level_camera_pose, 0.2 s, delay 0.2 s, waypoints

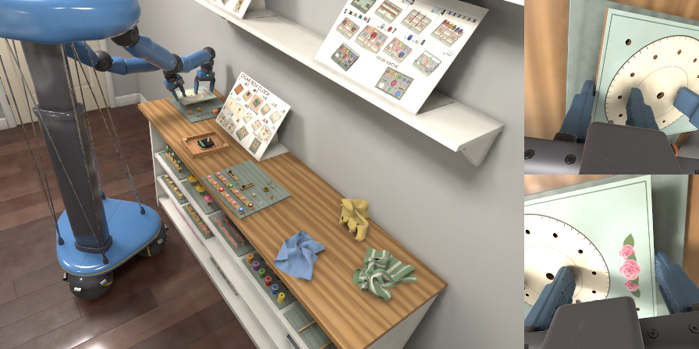R -247 1003 2034, -11 99 -8, 81 14 56, 89. L -368 1006 1950, 29 94 20, 77 -35 54, 38. Base. Camera 1862, 6 61 79, 100 -10 0
R438751758489599492581514556089 L408752737529594520577465554038 B500500500

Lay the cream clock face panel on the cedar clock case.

R438740758488599492581515557088 L409740738530593520577464553037
